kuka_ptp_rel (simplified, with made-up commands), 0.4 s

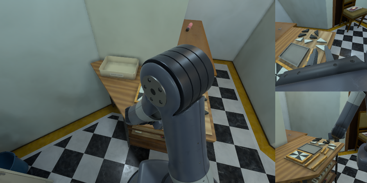R joints -46 34 118 -58 72 -33, 359 56 177, 38 -77 -51, -88 -48 7, 26. Torso joints 528. Base. Camera 17 167 750, 65 11 -76, 16 -99 0

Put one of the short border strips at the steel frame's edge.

PTP_REL {A1 10.68, A2 6.09, A3 -8.77, A4 5.55, A5 -6.97, A6 -3.05}
